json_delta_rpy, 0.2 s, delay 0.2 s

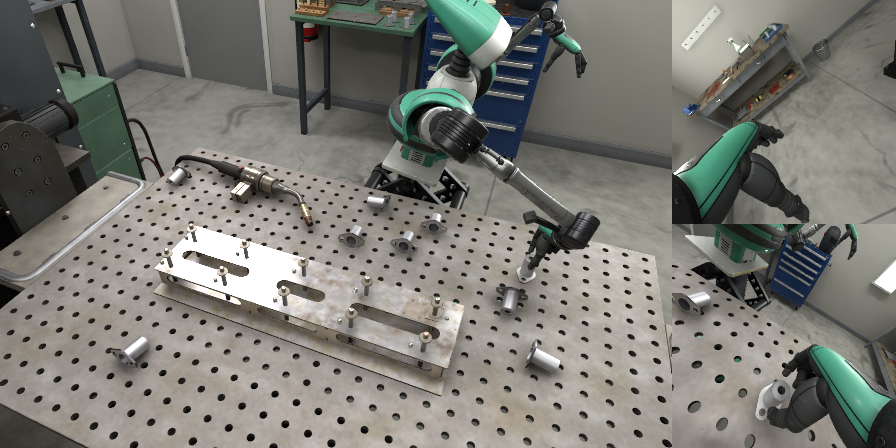R 380 -401 66, -20 -2 -98, -7 100 -1, 33, tips 15 14 124, 15 79 125, 7 44 74, -10 40 66, -21 39 59. L 367 469 226, 0 0 -100, -100 0 0, 96, tips 15 12 123, 21 -106 124, 4 -106 125, -13 -107 122, -28 -104 102. Base. Camera 254 -1409 916, -30 71 -64, 92 39 0

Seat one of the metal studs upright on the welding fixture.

{"right": {"position": {"x": 0.5, "y": -0.3, "z": -4.3}, "grip": 0.23, "thumb": {"thumb_x": 0.1, "thumb_y": 2.4, "thumb_z": 0.0}, "index": {"index_x": 0.0, "index_y": -3.3, "index_z": 0.0}}}
